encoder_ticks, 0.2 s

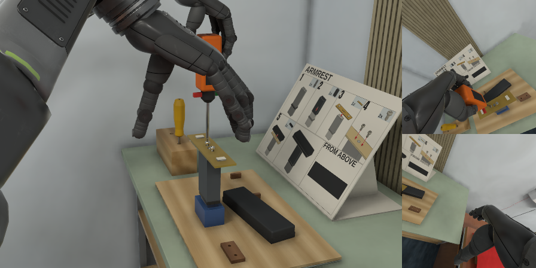R joints 116 22 -65 92 -111 105 -118, 556 -63 1060, 0 0 -100, 100 0 0, 96, tips 15 -12 123, 21 106 124, 4 106 125, -13 107 122, -28 104 102. L joints 128 46 -83 78 77 -93 44, 617 310 1078, -1 -1 -100, -97 -24 1, 36, tips 15 -21 124, 22 -72 126, 4 -72 126, -12 -71 122, -27 -68 109. Torso joints 155. Camera 527 -570 1236, 8 94 -34, 100 -8 0
3369,2300,1304,3089,780,3245,704,96,15,-12,123,21,106,124,4,106,125,-13,107,122,-28,104,102,3500,2569,1103,2938,2919,995,2548,36,15,-21,124,22,-72,126,4,-72,126,-12,-71,122,-27,-68,109,155

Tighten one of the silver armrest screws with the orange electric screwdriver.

3369,2299,1304,3089,780,3244,704,96,15,-12,123,21,106,124,4,106,125,-13,107,122,-28,104,102,3490,2576,1106,2947,2920,1005,2541,21,17,-58,111,20,-50,119,4,-61,122,-12,-65,120,-27,-67,109,155
